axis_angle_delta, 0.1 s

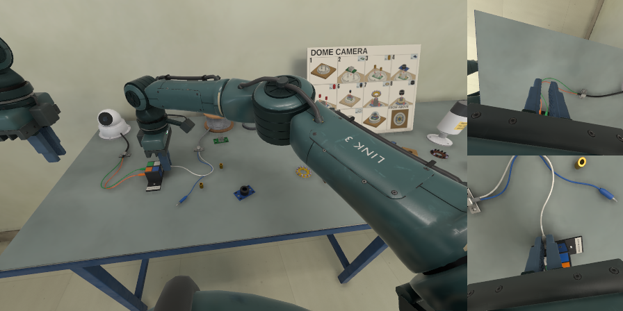R 544 67 32, -1 -1 -100, -99 12 1, 6. L 529 290 130, -1 1 -100, 99 -11 -1, 14. Base. Head -14 40. Camera 111 -22 400, 74 -18 -64, -24 -97 0

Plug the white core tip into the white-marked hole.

right position: 0.0 1.4 -0.1; rotation: 0.95 -0.29 0.14 1.5; gripper: 0.0
left position: 0.1 0.1 -0.1; rotation: -0.92 0.40 0.00 0.1
head: 0.2 -0.1
